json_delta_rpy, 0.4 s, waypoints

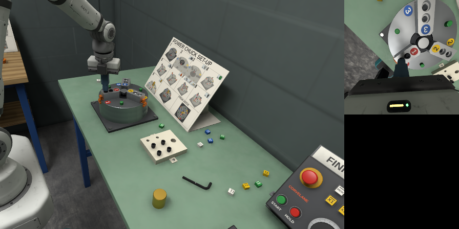R 473 215 1003, 0 0 -100, 79 -61 0, 0. Base. Camera 146 -556 1474, 55 60 -58, 79 -61 12

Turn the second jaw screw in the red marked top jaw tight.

{"arm": {"position": {"x": 0.3, "y": -0.1, "z": -0.6}, "rotation": {"roll": 0.1, "pitch": 0.0, "yaw": 51.7}}}
